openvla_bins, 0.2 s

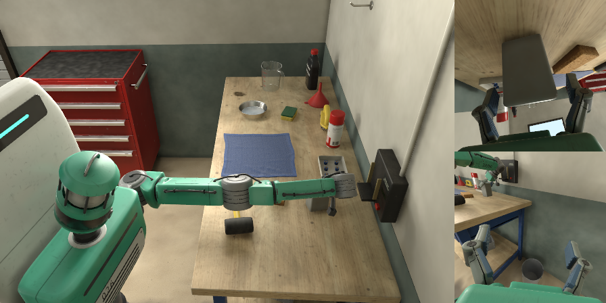R -66 563 852, 88 -21 42, 45 62 -64, 116. L 342 145 1387, -13 16 98, -97 16 -16, 108. Base. Camera 1057, -4 -79 -61

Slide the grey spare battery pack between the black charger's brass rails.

128 128 128 128 128 128 255 127 126 129 102 133 123 242 128 128 128
